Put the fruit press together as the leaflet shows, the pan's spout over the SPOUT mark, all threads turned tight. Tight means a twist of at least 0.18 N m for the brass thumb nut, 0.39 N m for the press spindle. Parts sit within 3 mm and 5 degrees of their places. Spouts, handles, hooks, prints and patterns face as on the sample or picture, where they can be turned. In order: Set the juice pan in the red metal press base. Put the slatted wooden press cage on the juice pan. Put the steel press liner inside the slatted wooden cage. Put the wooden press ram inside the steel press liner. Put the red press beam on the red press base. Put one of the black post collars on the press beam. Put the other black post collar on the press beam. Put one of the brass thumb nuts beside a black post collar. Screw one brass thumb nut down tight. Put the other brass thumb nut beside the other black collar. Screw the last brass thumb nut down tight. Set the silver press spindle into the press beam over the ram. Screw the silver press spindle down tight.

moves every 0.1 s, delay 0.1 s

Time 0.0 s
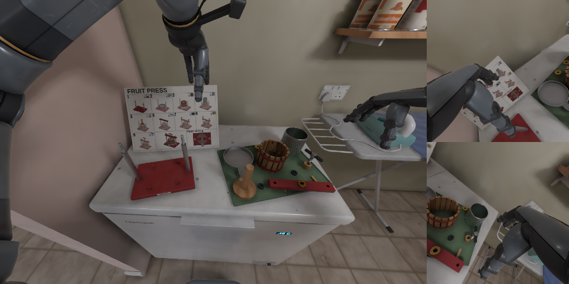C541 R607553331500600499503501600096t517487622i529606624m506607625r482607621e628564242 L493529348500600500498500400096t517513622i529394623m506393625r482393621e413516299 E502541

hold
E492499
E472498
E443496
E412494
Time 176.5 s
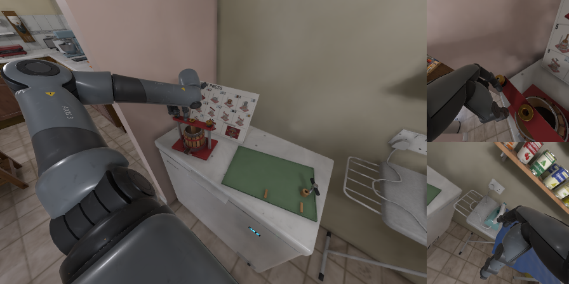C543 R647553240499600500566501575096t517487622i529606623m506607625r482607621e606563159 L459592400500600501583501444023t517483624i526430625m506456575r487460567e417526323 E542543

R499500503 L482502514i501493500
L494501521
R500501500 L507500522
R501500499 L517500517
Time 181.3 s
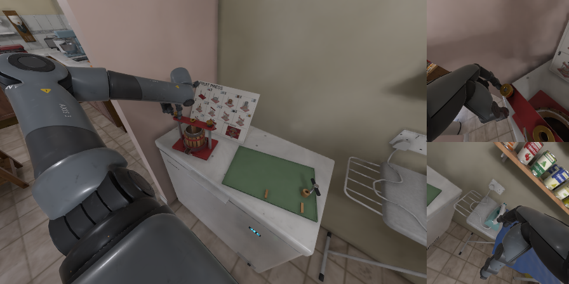C543 R647552240500600500566501575096t517487622i529606623m506607625r482607621e606563159 L452593407500600500583500444026t517483624i526424625m506456575r487460567e417523321 E542543

L501501506
hold
hold
hold
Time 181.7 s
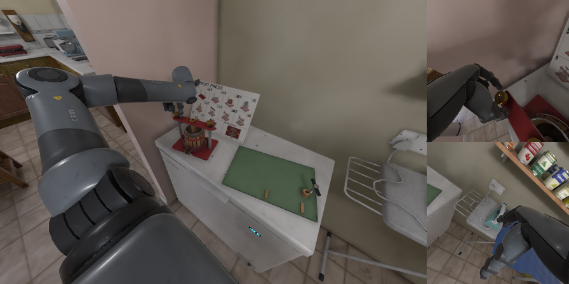C543 R647552240500600500566501575096t517487622i529606623m506607625r482607621e606563158 L452593410500600500583500444026t517483624i526424625m506456575r487460567e417530325 E542543

hold
L500501502
hold
hold
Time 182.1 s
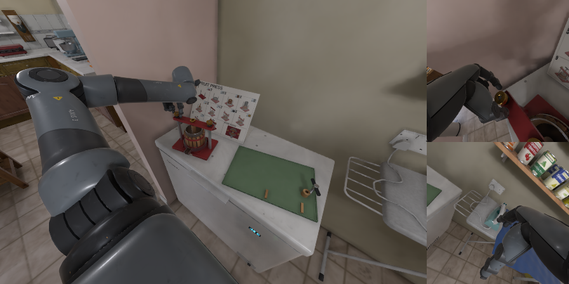C543 R647552240500600499566501575096t517487622i529606623m506607625r482607621e606563158 L452593410500600500583500444026t517483624i526424625m506456575r487460567e417530324 E542543

hold
hold
hold
L508500498
L516500496
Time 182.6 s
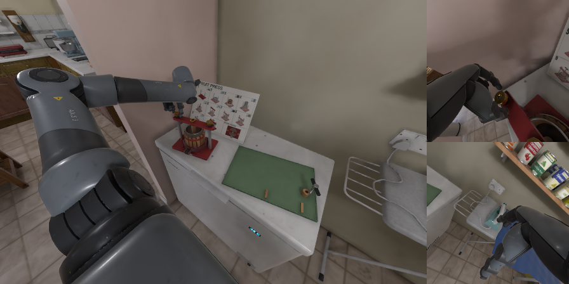C543 R647552240500600500566501575096t517487622i529606623m506607625r482607621e606563158 L452593410500600500583500444026t517483624i526424625m506456575r487460567e417530325 E542543

L520500497
L522500498
L518501492i500505499
L511501484i500506499
